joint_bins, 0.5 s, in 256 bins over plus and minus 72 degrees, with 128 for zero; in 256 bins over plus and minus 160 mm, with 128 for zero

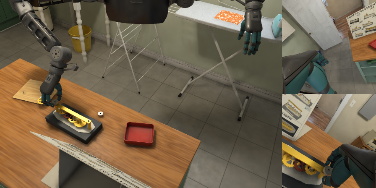R joints 93 70 -119 118 -142 66 -81, 502 -355 102, 0 2 -100, 85 -52 -1, 31, tips 15 24 124, 24 70 125, 6 70 125, -10 40 65. L joints 55 121 -44 127 103 -56 17, 381 467 377, 0 0 -100, -100 0 0, 96, tips 15 12 123, 21 -106 124, 4 -106 125, -13 -107 122. Torso joints 495. Base. Camera 1291 44 906, -73 0 -68, -3 100 3

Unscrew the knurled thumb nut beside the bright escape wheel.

116 97 147 94 175 183 212 82 128 128 128 128 128 128 128 128 128 128 128 128 128 128 128 128 128 128 128 255 128 128 128 128 128 128 128 128 128 128 128 128 128 128 128 128
